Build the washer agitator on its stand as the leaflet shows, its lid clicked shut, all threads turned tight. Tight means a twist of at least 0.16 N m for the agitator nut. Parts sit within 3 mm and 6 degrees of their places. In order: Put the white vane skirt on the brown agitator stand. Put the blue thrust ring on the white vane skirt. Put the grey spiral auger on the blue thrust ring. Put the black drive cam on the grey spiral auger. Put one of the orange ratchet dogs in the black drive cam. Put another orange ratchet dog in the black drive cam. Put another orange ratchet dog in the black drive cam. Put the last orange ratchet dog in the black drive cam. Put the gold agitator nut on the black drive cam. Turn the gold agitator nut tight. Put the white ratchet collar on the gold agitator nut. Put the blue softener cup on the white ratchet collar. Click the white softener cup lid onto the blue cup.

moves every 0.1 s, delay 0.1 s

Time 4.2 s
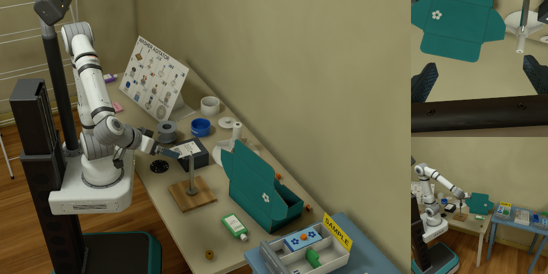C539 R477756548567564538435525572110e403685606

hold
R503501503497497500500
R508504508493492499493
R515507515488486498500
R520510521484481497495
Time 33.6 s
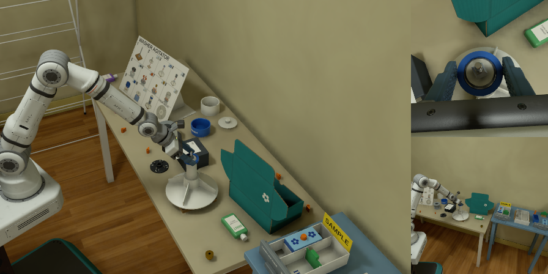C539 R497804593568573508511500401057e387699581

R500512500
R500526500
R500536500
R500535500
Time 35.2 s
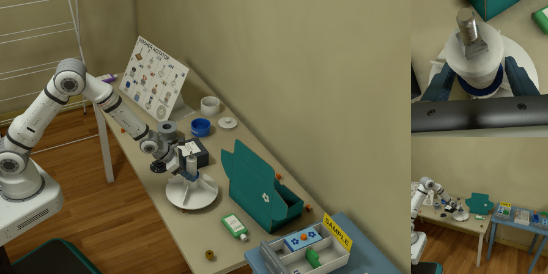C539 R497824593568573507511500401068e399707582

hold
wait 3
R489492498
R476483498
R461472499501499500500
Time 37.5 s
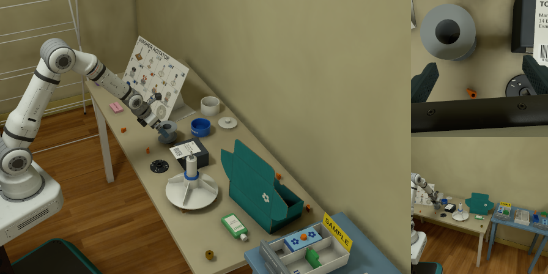C539 R458823664540587528559500419108e382703609

R490502514499497501500
R495500506
R499500501
R500500500
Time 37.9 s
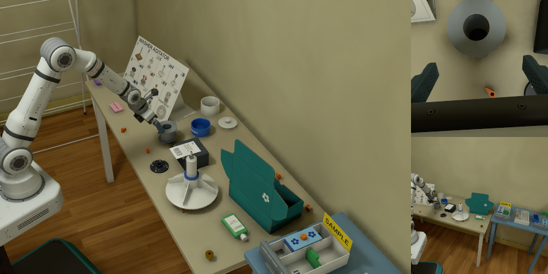C539 R453825671536589529563500422108e382704613

hold
R505502504
R512505510
R520509517
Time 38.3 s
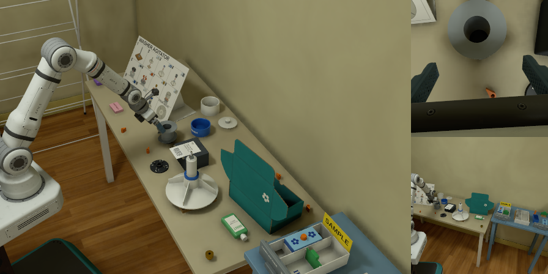C539 R455826673536589529563500422108e383706614

R526512522
R524516520
R517520514
R510518508
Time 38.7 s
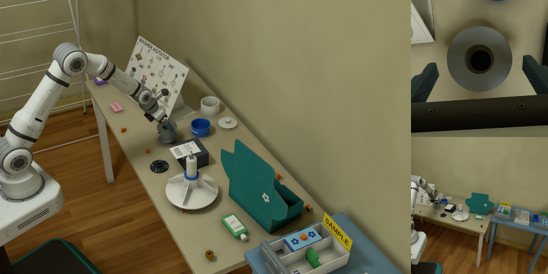C539 R463831680536589529563500422108e389712619

R505514504
R502508502
hold
R500500500
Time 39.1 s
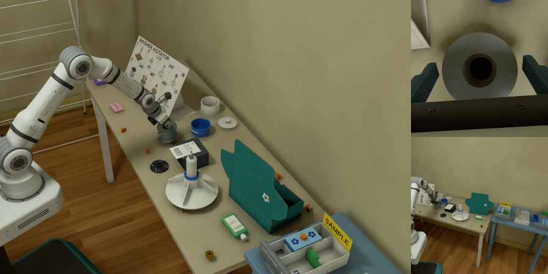C539 R465836682536589529563500422108e393717622

R500500499500499500472
hold
hold
hold
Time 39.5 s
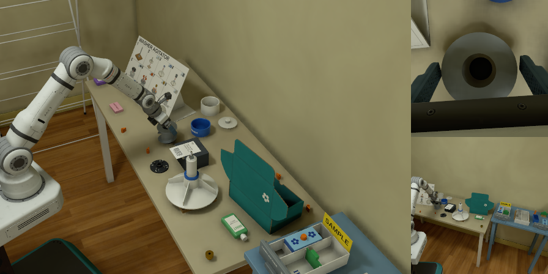C539 R465836682536589529563500423092e393717622

hold
hold
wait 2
R499485499
R499468496500501500500
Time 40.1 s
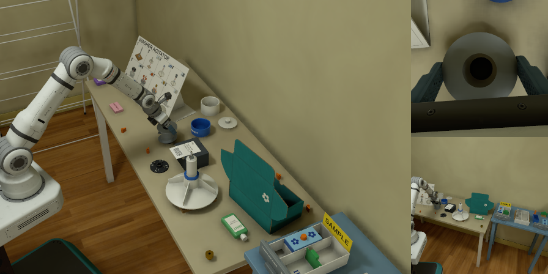C539 R465836682536589529563500423091e393717622

R503449489500502500500
R510441480500504500500
R517438473500505500500
R520440467500507500500
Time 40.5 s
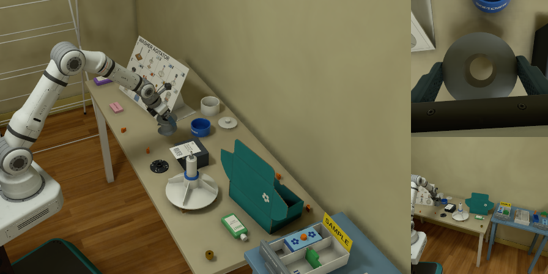C539 R467819678537589528561500421091e387709615

R523445462500508500500
R525449457500509500500
R526455451500509500500
R527461446500510500500
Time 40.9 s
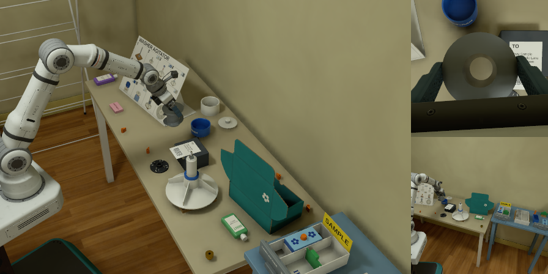C539 R476796663539589524553500415091e382701604

R527470441500512500500
R526476438500512500500
R523479435500512499500
R520480433500512499500
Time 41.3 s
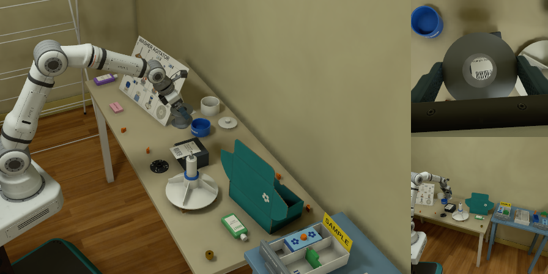C539 R487783639542589519539501408091e381697594

R517480433499513500500
R515481433499513500500
R512483434499512500500
R508489439500511500500
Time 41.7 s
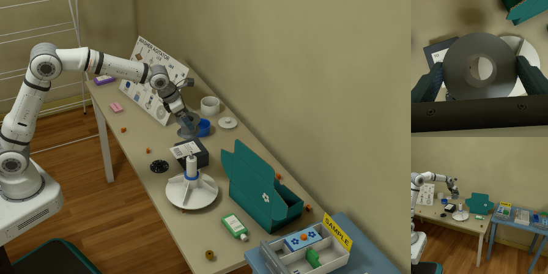C539 R495774608545589510520500402091e380695583

R505506459500508500500
R503525479
R501532494
R500525498
